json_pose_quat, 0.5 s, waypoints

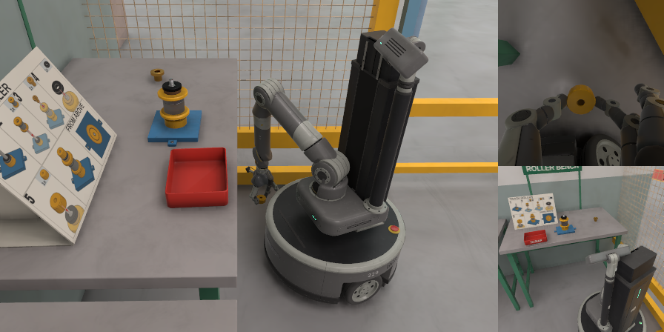R 170 -404 96, -1 0 -100, -91 -42 0, 44, tips 0 -35 175, 30 101 173, 0 32 178, -30 104 173. Camera 849 1088 1490, -31 -75 -59, -93 37 1
{"arm": {"position": [0.170, -0.404, 0.096], "rotation": [0.000, 0.843, -0.538, -0.004], "gripper": 0.044, "thumb": [0.000, -0.035, 0.175], "index": [0.030, 0.101, 0.173], "middle": [0.000, 0.032, 0.178], "ring": [-0.030, 0.104, 0.173]}}

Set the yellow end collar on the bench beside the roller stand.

{"arm": {"position": [0.170, -0.403, 0.143], "rotation": [-0.002, 0.846, -0.534, 0.001], "gripper": 0.030, "thumb": [0.000, -0.012, 0.168], "index": [0.030, 0.095, 0.176], "middle": [0.000, -0.002, 0.165], "ring": [-0.030, 0.109, 0.169]}}
